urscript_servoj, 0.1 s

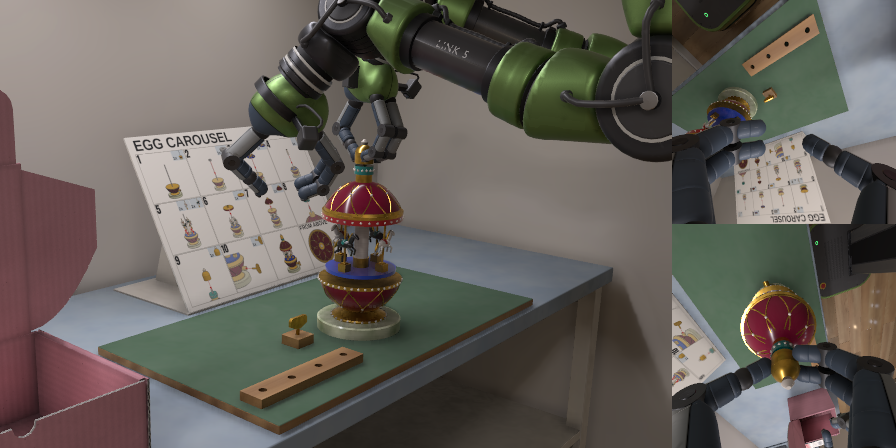R joints -31 11 99 -19 -81 -134, 517 30 258, -6 16 -99, -97 22 9, 19, tips 0 -19 129, 12 17 130, -12 17 130. L joints 0 -11 119 -24 -70 -117, 487 232 241, 28 -20 -94, 58 82 0, 35, tips 0 27 129, 12 -26 131, -12 -25 130. Torso joints 818. Base. Camera -168 923 422, 62 -75 -22, -77 -64 3
servoj([-0.5492, 0.1979, 1.7340, -0.3353, -1.4052, -2.3422]) # right
rq_move(217) # right
set_thumb([0.000, -0.019, 0.129]) # right
set_index([0.012, 0.017, 0.130]) # right
set_middle([-0.012, 0.017, 0.130]) # right
servoj([-0.0082, -0.1972, 2.0735, -0.4119, -1.2239, -2.0393]) # left
rq_move(185) # left
set_thumb([0.000, 0.027, 0.129]) # left
set_index([0.012, -0.026, 0.131]) # left
set_middle([-0.012, -0.025, 0.130]) # left
set_torso([0.818])
set_base([0.000, 0.000, 0.0000])

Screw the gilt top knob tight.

servoj([-0.6128, 0.2461, 1.6691, -0.5861, -1.6559, -1.8165]) # right
rq_move(248) # right
set_thumb([0.000, -0.012, 0.126]) # right
set_index([0.012, 0.013, 0.129]) # right
set_middle([-0.012, 0.014, 0.129]) # right
rq_move(184) # left
set_index([0.012, -0.025, 0.131]) # left
set_middle([-0.012, -0.025, 0.131]) # left
